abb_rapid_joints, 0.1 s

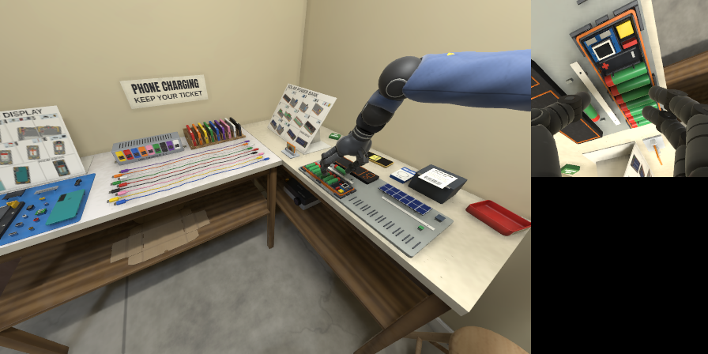R joints 113 29 -102 108 -68 7 55, 789 -8 70, 25 22 -94, -44 90 9, 75, tips 0 -51 177, 15 49 178, -15 44 178. Torso joints 445. Camera 136 28 475, 74 31 -60, 38 -92 -1
MoveAbsJ [113.4,29.5,-102.5,107.7,-67.7,6.7,55.5], vmax, fine, tool0;
g_MoveTo 74.9;
Set_thumb [0.0,-51.0,176.7];
Set_index [15.2,49.0,178.1];
Set_middle [-15.2,43.8,178.3];
Set_torso [444.5];

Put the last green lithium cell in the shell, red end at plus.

MoveAbsJ [116.3,24.6,-106.3,104.6,-70.9,5.8,73.1], vmax, fine, tool0;
g_MoveTo 69.8;
Set_thumb [0.0,-47.1,176.7];
Set_index [15.2,45.2,178.1];
Set_middle [-15.2,45.1,178.5];
Set_torso [445.5];
